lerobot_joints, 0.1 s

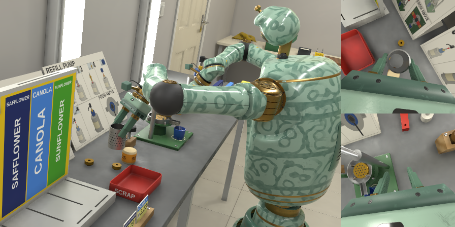R joints 112 37 -102 128 -149 94 62, 507 -109 112, 51 6 -86, 11 -99 0, 48. L joints 109 61 -98 122 -162 126 72, 510 355 119, 28 44 -85, 84 -54 -1, 56. Torso joints 210. Base. Camera -173 1468 639, 39 -86 -32, -88 -46 15
{"right_j1.pos": 112.5, "right_j2.pos": 36.6, "right_j3.pos": -102.0, "right_j4.pos": 127.8, "right_j5.pos": -148.7, "right_j6.pos": 94.3, "right_j7.pos": 61.8, "right_grip.pos": 44, "left_j1.pos": 109.5, "left_j2.pos": 60.5, "left_j3.pos": -98.1, "left_j4.pos": 121.6, "left_j5.pos": -161.8, "left_j6.pos": 125.7, "left_j7.pos": 72.2, "left_grip.pos": 51, "t1.pos": 209.6, "forward.pos": 0.0, "left.pos": 0.0, "turn_left.pos": 0.0}

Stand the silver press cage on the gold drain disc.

{"right_j1.pos": 111.7, "right_j2.pos": 42.2, "right_j3.pos": -102.1, "right_j4.pos": 122.5, "right_j5.pos": -145.1, "right_j6.pos": 89.3, "right_j7.pos": 55.1, "right_grip.pos": 42, "left_j1.pos": 116.1, "left_j2.pos": 54.1, "left_j3.pos": -104.1, "left_j4.pos": 126.1, "left_j5.pos": -156.1, "left_j6.pos": 123.4, "left_j7.pos": 77.6, "left_grip.pos": 42, "t1.pos": 210.7, "forward.pos": 0.0, "left.pos": -0.2, "turn_left.pos": 0.0}
